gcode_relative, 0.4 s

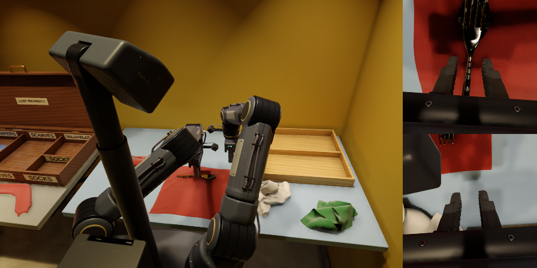R 539 -167 892, 0 0 -100, 100 0 0, 22. L 509 -14 822, 0 0 -100, -100 0 0, 32. Base. Camera -358 -233 1634, 81 17 -56, 16 -98 -7

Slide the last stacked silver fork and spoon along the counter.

T2 G91 G1 X0.0 Y1.0 Z-5.1
